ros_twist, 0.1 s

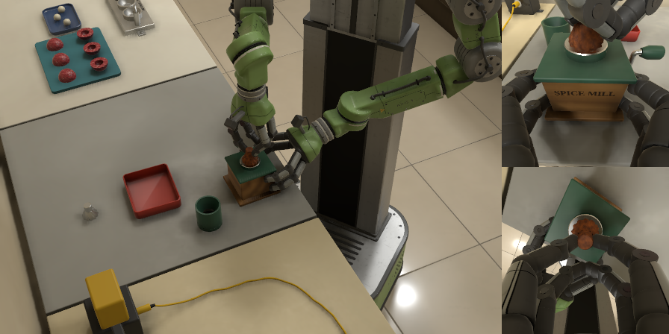R 349 -52 939, 0 0 -100, -7 -100 0, 11, tips 19 -13 145, 18 14 145, -18 4 145, -18 -5 145. L 341 -35 863, 76 -55 -34, -59 -81 0, 77, tips 19 46 146, 18 -47 146, -18 -47 146, -18 46 146. Base. Camera 1300 529 2002, -60 -37 -71, -50 87 -4

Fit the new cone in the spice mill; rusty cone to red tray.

right_twist: {linear: {x: 0.001, y: 0.000, z: 0.020}, angular: {x: 0.00, y: 0.00, z: 0.00}}
right_gripper: {position: 0.000}
right_thumb: {thumb_x: 0.000, thumb_y: -0.061, thumb_z: 0.041}
right_index: {index_x: 0.000, index_y: 0.081, index_z: 0.070}
right_middle: {middle_x: 0.000, middle_y: 0.081, middle_z: 0.071}
right_ring: {ring_x: 0.000, ring_y: -0.080, ring_z: 0.081}
left_twist: {linear: {x: 0.000, y: 0.000, z: 0.000}, angular: {x: 0.00, y: 0.00, z: 0.00}}
left_gripper: {position: 0.062}
left_thumb: {thumb_x: 0.000, thumb_y: 0.000, thumb_z: 0.000}
left_index: {index_x: 0.000, index_y: 0.000, index_z: 0.000}
left_middle: {middle_x: 0.000, middle_y: 0.000, middle_z: 0.000}
left_ring: {ring_x: 0.000, ring_y: 0.000, ring_z: 0.000}
cmd_vel: {linear: {x: 0.000, y: 0.000}, angular: {z: 0.00}}
